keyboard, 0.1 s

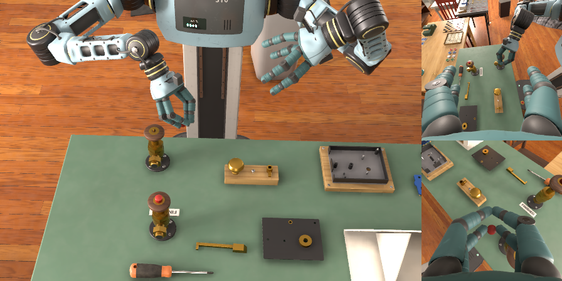R -61 974 887, 47 74 -47, -71 0 -70, 0, tips 19 -6 130, 19 7 131, -19 15 131, -19 -15 131. L 138 735 832, -81 59 1, 9 11 99, 112, tips 19 66 131, 19 -66 131, -19 -66 131, -19 66 131. Base. Camera 1159, 1 77 64, 100 -1 0

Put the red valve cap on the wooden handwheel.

R> a16 f1 s1 e1
